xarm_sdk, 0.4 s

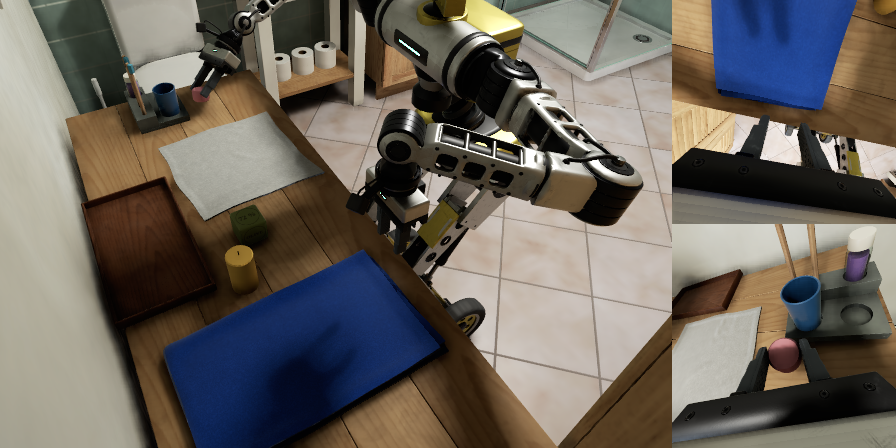R 470 -425 67, 77 29 -57, 25 -96 -15, 42. L 360 330 157, 0 0 -100, 0 -100 0, 40. Base. Camera 711 786 794, -32 -60 -73, -88 48 -1
right.set_servo_cartesian([469.6, -424.5, 67.5, -165.1, -53.8, 2.6])
right.set_gripper_position(328)
left.set_servo_cartesian([360.3, 329.8, 157.1, -179.8, 0.1, -0.2])
left.set_gripper_position(312)
base.move(0.0, 0.0, 0.0)

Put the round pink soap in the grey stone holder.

right.set_servo_cartesian([495.7, -513.8, 75.0, -178.0, -45.5, -0.1])
right.set_gripper_position(254)
left.set_servo_cartesian([360.5, 330.0, 157.3, -179.8, 0.1, -0.2])
